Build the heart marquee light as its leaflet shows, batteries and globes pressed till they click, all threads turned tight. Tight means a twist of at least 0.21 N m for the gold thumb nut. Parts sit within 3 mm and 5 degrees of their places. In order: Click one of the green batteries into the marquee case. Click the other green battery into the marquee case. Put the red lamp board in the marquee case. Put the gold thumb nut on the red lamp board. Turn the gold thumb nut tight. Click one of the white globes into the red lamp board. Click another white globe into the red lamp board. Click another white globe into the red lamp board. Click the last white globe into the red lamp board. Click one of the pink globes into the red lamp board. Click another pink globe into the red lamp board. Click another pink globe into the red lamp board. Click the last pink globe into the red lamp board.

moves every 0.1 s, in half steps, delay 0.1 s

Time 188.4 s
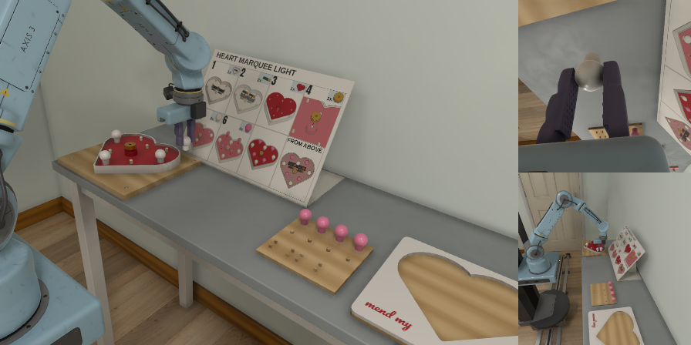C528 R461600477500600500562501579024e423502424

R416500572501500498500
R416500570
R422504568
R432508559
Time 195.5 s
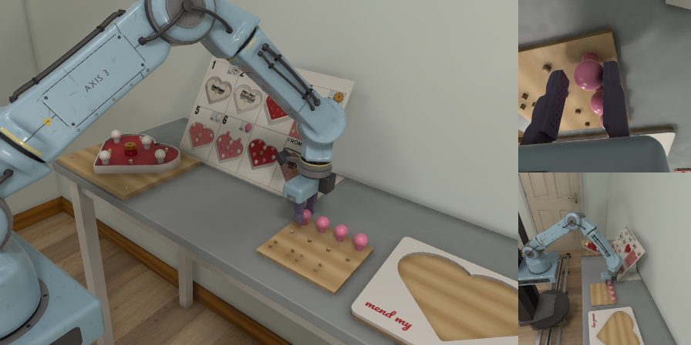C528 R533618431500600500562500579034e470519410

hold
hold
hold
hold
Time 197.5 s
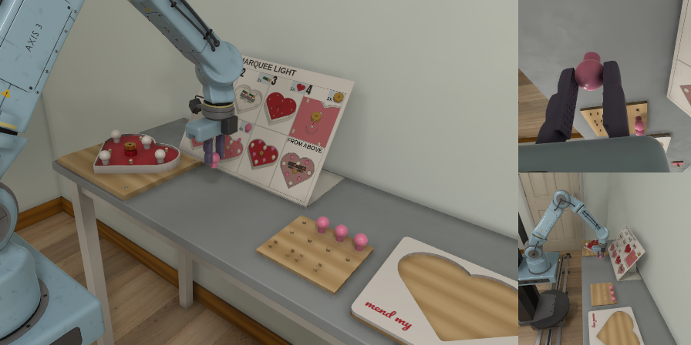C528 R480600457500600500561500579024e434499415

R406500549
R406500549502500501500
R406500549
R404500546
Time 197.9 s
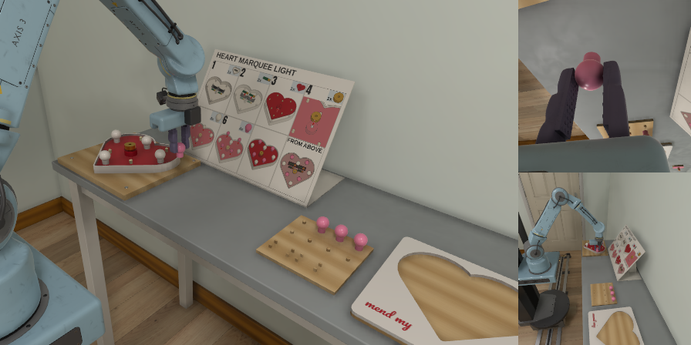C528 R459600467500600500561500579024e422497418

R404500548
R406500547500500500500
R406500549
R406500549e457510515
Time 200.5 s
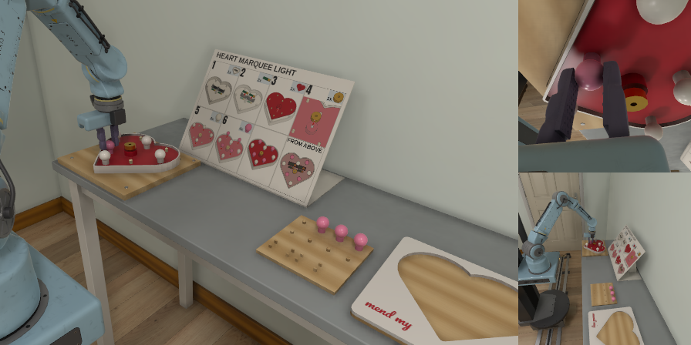C528 R412613490499600500561501579024e397508432

R500494500
hold
hold
hold
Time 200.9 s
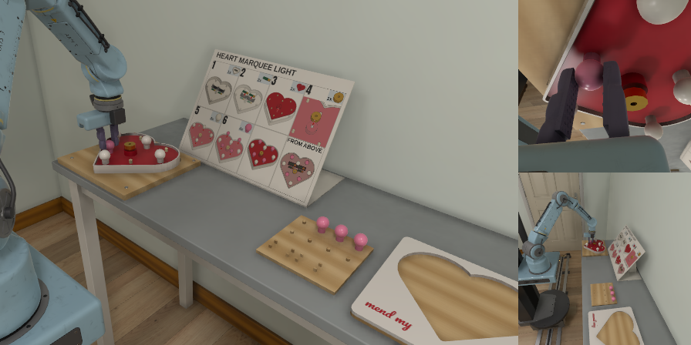C528 R412612490499600500561500579024e397508431

R500500500
R502502501501500498510
R502502501
hold
hold
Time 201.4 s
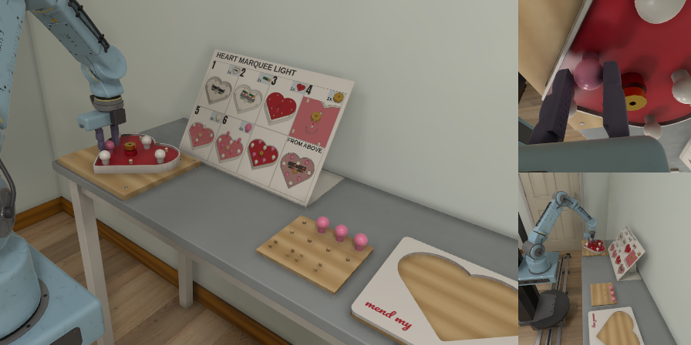C528 R412613490500600500561500579034e397508431

hold
hold
R503480499
R512460496
R545458479
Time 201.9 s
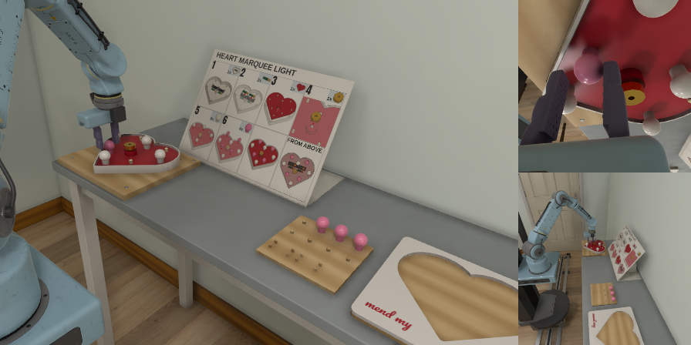C528 R413608490500600500561500579034e397506429

R577470462
R594484451
R595494449
R597500450
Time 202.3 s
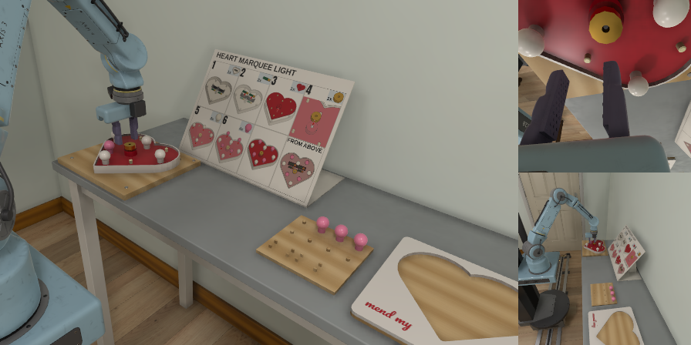C528 R429604482500600500561499579034e404501425

R600500449
R598500448
R598500448
R598500448
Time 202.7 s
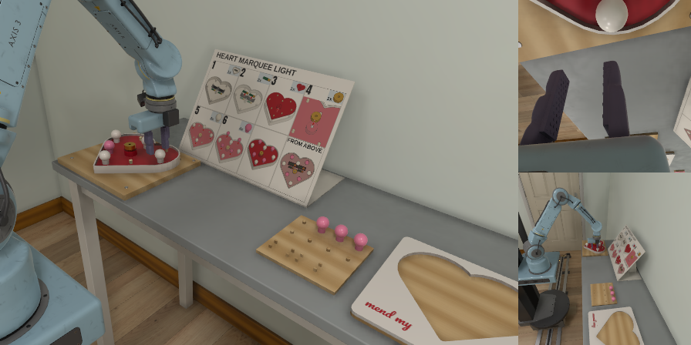C528 R451604471500600500561500579034e416499421

R597500450
R598500448
R597500450499500502500
R600500449
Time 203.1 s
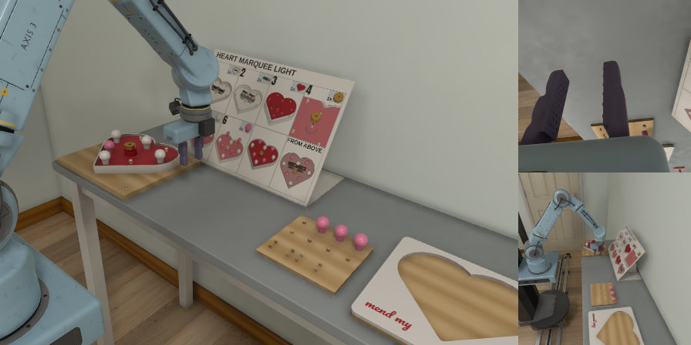C528 R472604460500600501561500579034e428499418

R597500450
R595500449
R595502449
R598500448
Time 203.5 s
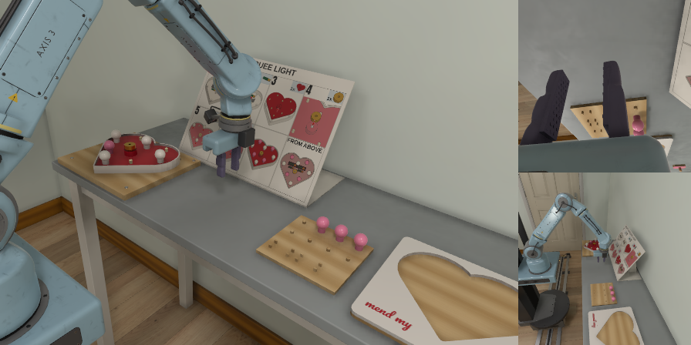C528 R497604447500600500561500579034e444502413

R597500450
R597500450
R595502449
R595502449
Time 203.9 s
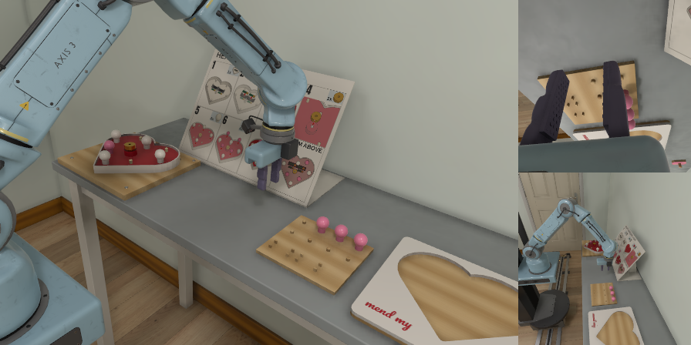C528 R516604438499600500561500579034e454506411

R594504451
R589510453
R579518458
R551526473
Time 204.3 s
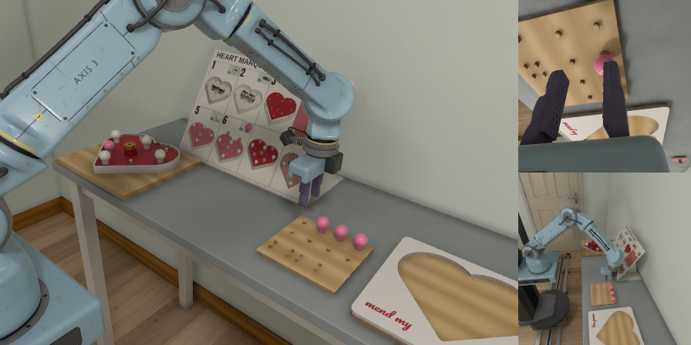C528 R536606428500600501561500579034e468513406

R525528486
R508518497
hold
hold
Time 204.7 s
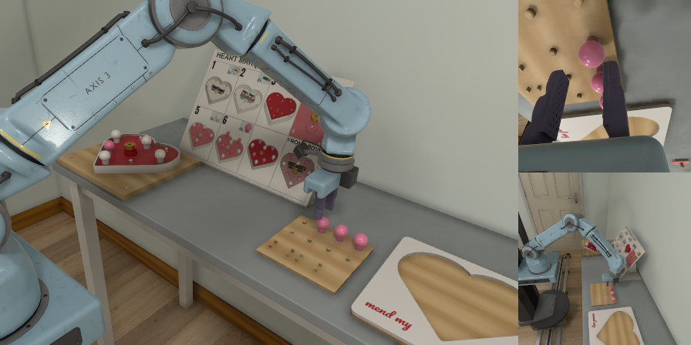C528 R541610425500600501561500579034e474519405

hold
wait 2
R500516500
R502532501
R501536498
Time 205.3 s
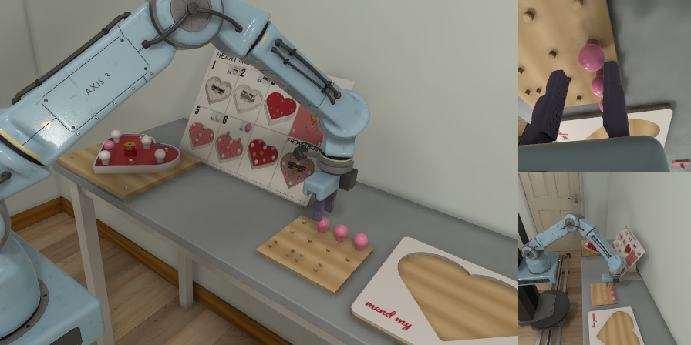C528 R541614425500600500561500579034e475520406

R499528497
R498516499
hold
hold
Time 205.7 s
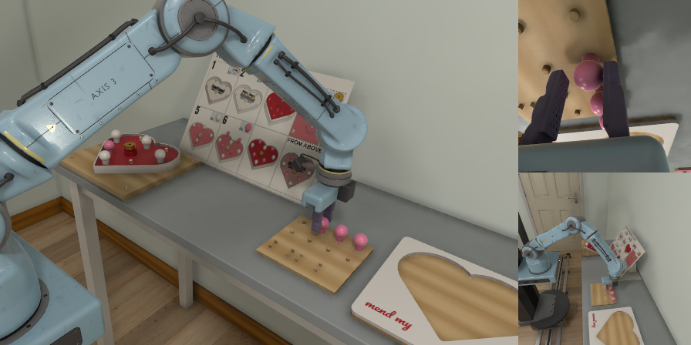C528 R541618425500600501561500579034e476522406

R500500500498500499466
hold
R500500500500500500500
hold
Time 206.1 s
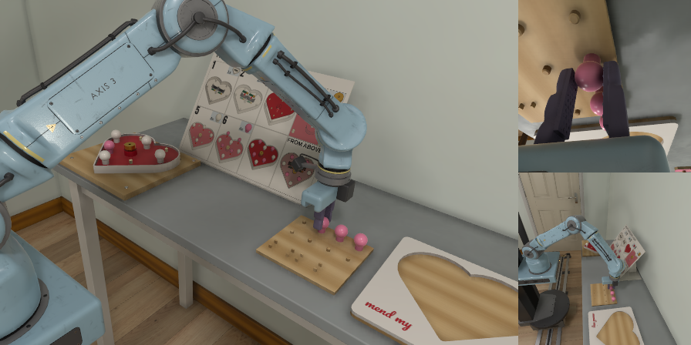C528 R541618425500600500561500579025e476522407

hold
hold
R500476500
R497452501
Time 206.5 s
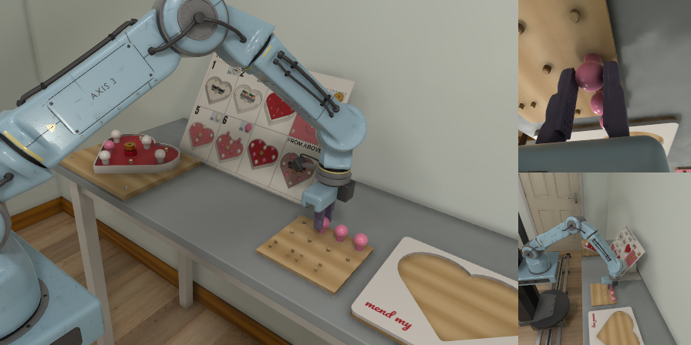C528 R541616425500600500561500579024e475521406

R479430511
R457428522
R431442533e442446501
R413470541
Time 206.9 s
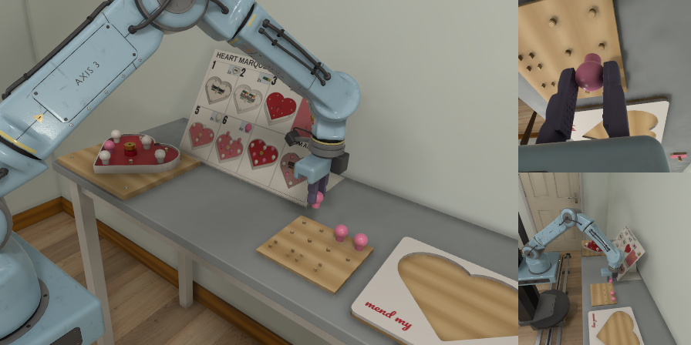C528 R534603428500600500561500579024e469514406

R404488546
R404496546
R404500546
R402500547
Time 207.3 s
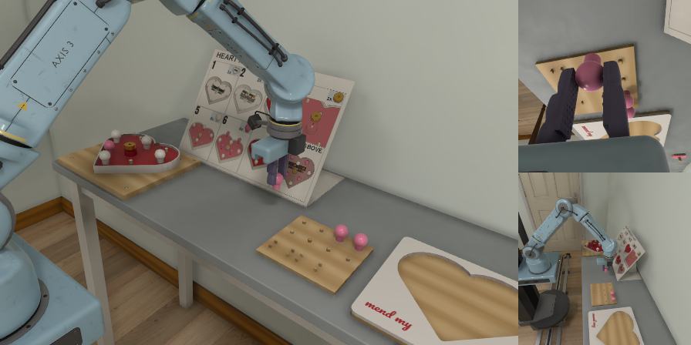C528 R514600437500600500561500579024e455505408

R403500545
R404500546
R404500548
R404500548
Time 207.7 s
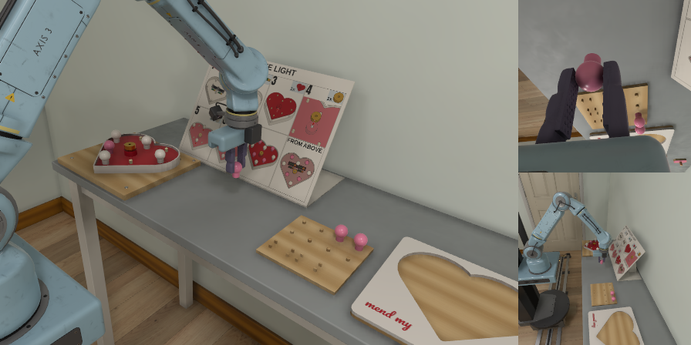C528 R492600447500600500561500579024e442499411

R404500546
R405500544
R403500545
R402498547
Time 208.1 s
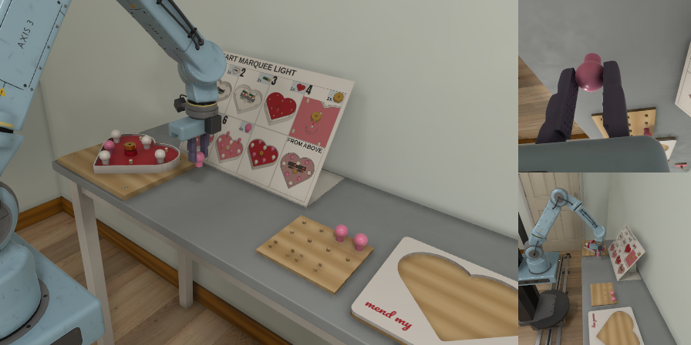C528 R471600457500600500561500579024e429497414

R404500548
R406500547
R404500546
R404502546503500499500
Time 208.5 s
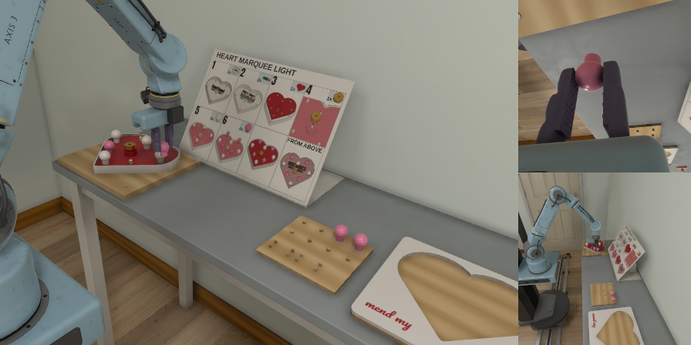C528 R449600467500600499561501579024e418496416

R410504544
R423508538500500500500
R447514526
R471518514
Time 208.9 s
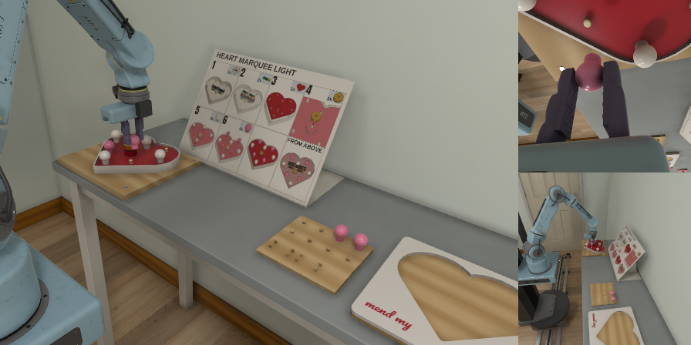C528 R431602476500600500562500579024e407497419

R490512505
R496506500
hold
R500500500
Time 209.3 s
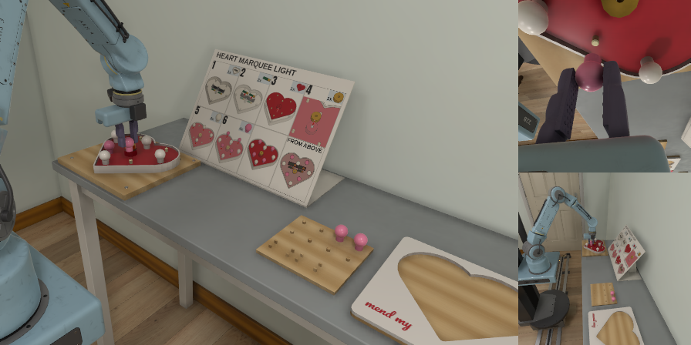C528 R428604477500600500562500579024e405499421

R502502501
R501514503
R501528503
R499532502
R500530500
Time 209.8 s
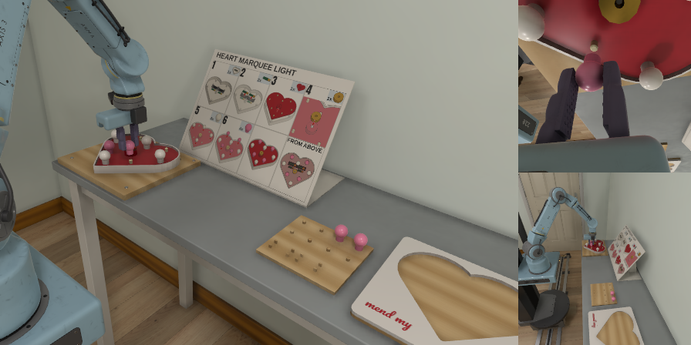C528 R429607477500600500562500579024e406500423

R500524500
R500522500
R500520500
R500520500
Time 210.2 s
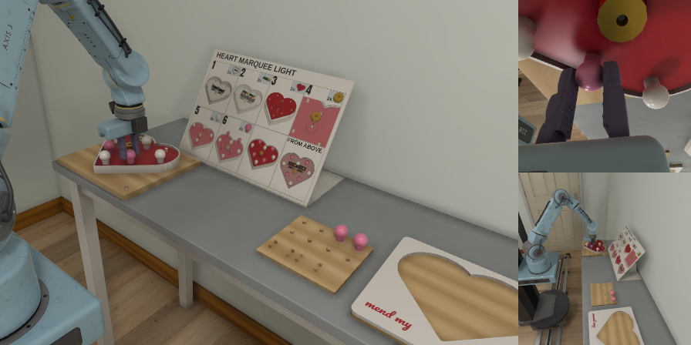C528 R429613478500600500562500579024e406503427

hold
hold
R500506500
R500494500
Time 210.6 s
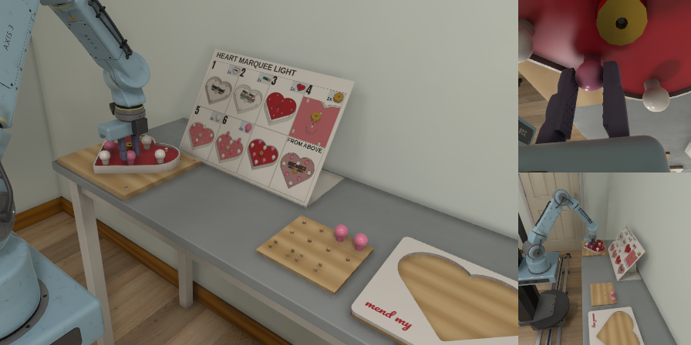C528 R429613478500600500562500579024e406503427

R500492500
hold
hold
R500500500
R500504500500500500510
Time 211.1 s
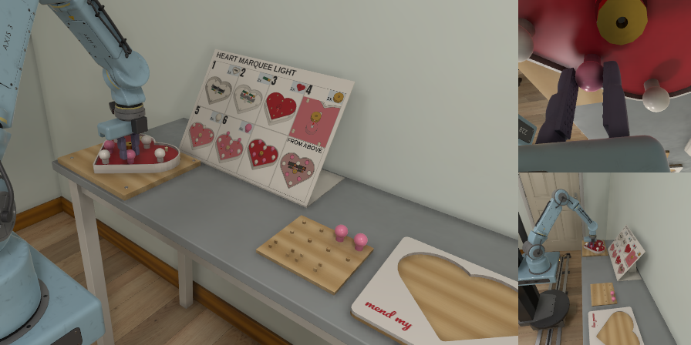C528 R429612478500600500562500579024e406503426

hold
hold
hold
hold
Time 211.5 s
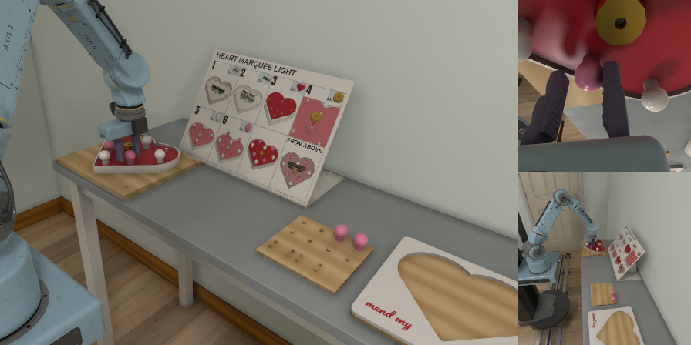C528 R429613478500600500562500579034e406503427

hold
R504478500
R514458497
R545458479
R579472462e549478470
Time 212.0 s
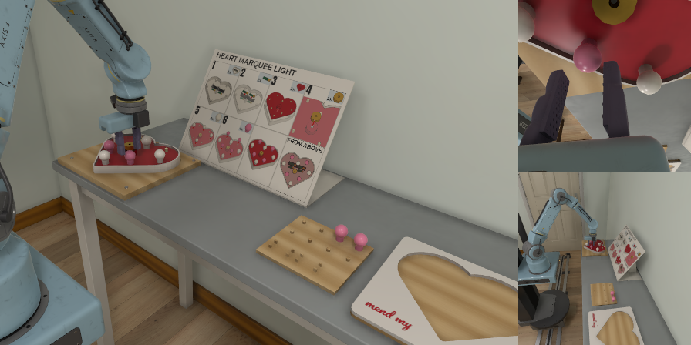C528 R433606476500600500562500579034e408500423

R596486452
R600494449
R600500449
R600500449
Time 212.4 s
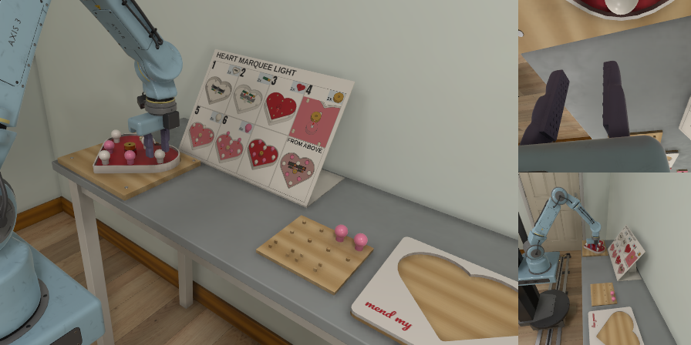C528 R452604467500600500561500579034e418497419

R600500449
R600500449
R600500449
R599500451
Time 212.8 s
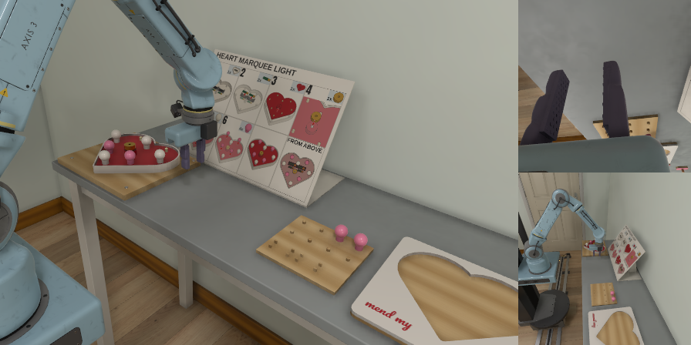C528 R477604454500600500561500579034e433498414

R599500451
R600500449
R598500448
R600502449
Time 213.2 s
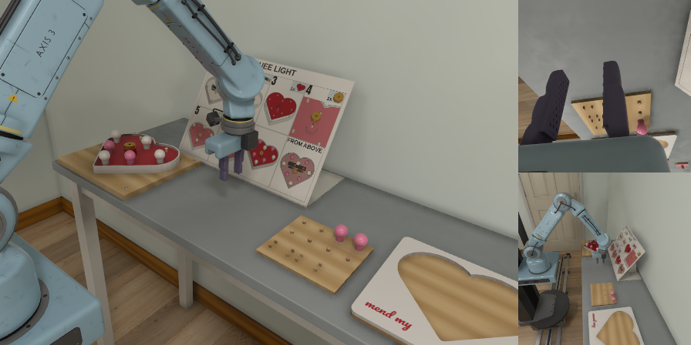C528 R496604445500600500562500579034e442500412

R599500451
R597500450
R600500449500500500500
R599502451
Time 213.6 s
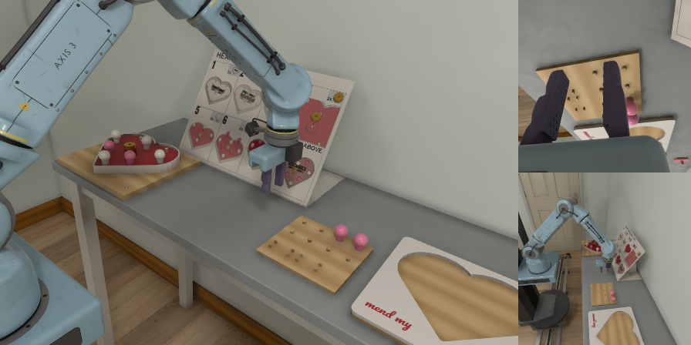C528 R521604433500600500562500579034e459507407

R599502451
R597504450
R591510454
R580518461
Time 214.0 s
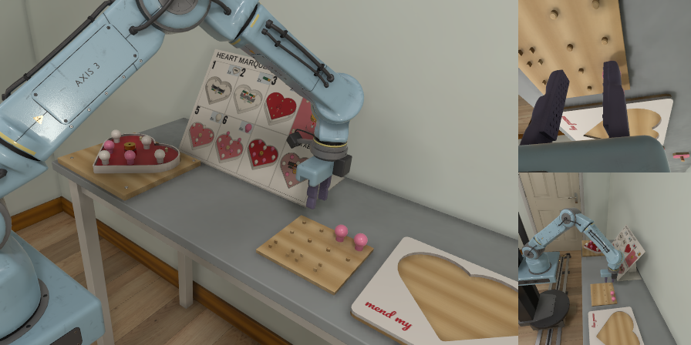C528 R540605423500600500561500579034e470513404

R553526474500500500500
R525528486
R508518497
hold
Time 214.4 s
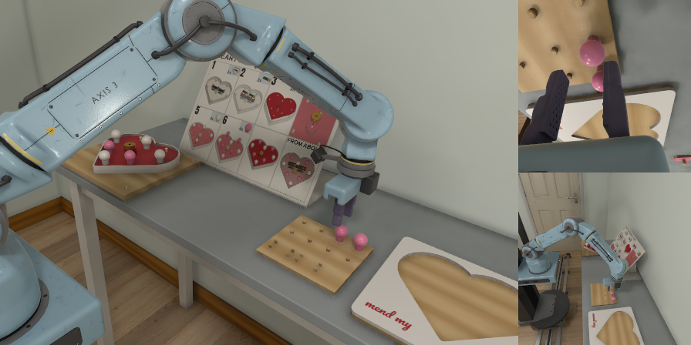C528 R550610419500600500561500579034e479522401

R500500500
hold
R500502500
R500516500
R501532498
R499536497
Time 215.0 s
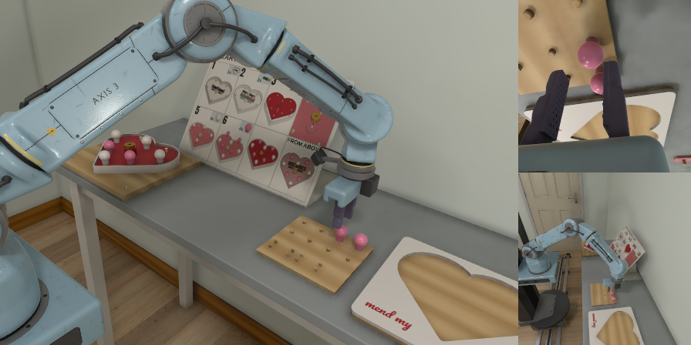C528 R550611419500600500562500579034e480523401

R497528497
R498514499
R500506500
hold
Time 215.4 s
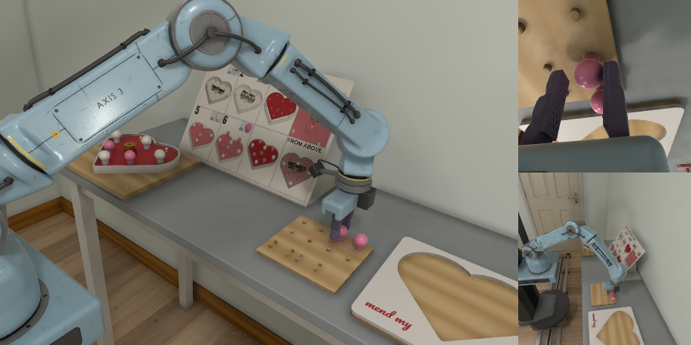C528 R549617418500600500562500579034e481526402

R500500500500500500466
hold
hold
hold
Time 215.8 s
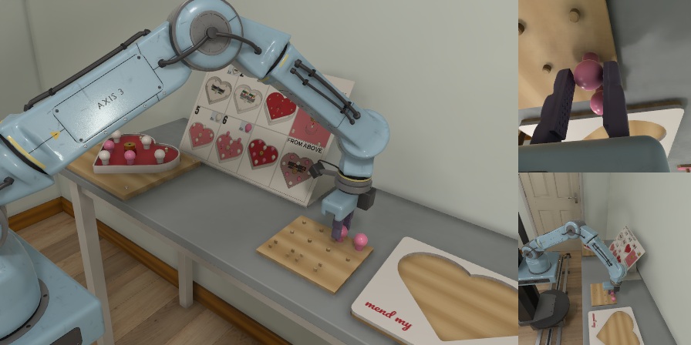C528 R549617418500600500562500579025e481526402

hold
hold
R500478500
R497454501
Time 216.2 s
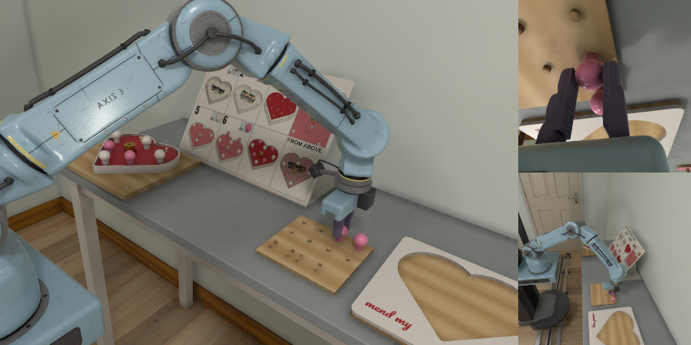C528 R549617418500600500562500579024e481525402

R484432513
R465428529
R443442546
R426468557
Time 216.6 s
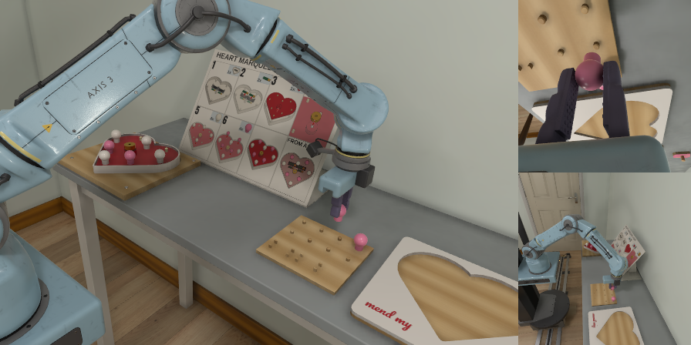C528 R546604421500600500562500579024e475518402

R421488564
R417496564
R419500565
R419500565
